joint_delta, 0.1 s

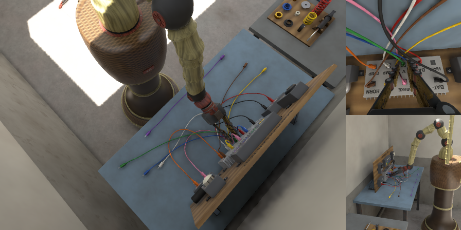R joints -15 30 84 56 3 -51 1, 677 160 82, 86 19 -48, -20 98 3, 23. Torso joints 415. Base. Camera 680 -135 1046, -25 12 -96, 55 83 -4

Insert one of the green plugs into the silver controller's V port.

R500497502503500498500501 B500500500
